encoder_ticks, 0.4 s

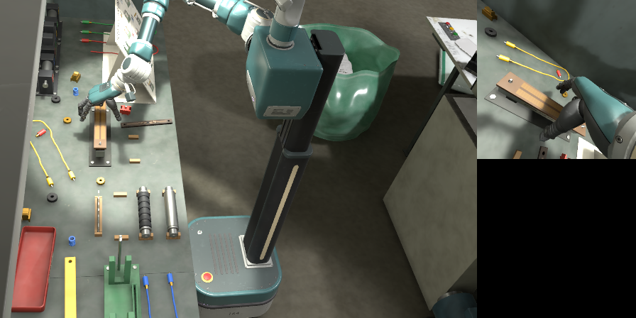R joints 96 42 -123 112 -141 57 -86, 544 -114 89, 0 -1 -100, 100 -2 0, 96, tips 16 -11 123, 22 104 125, 6 101 126, -10 40 66, -21 39 59. Torso joints 745. Base. Camera 574 1259 1389, -25 -65 -72, -97 18 18
3136,2526,649,3321,445,2700,1074,96,16,-11,123,22,104,125,6,101,126,-10,40,66,-21,39,59,745,0,0,2048

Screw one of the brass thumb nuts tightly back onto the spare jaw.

3157,2532,656,3331,472,2710,1062,89,15,-4,124,24,94,125,6,97,126,-10,40,66,-21,39,59,745,0,0,2048
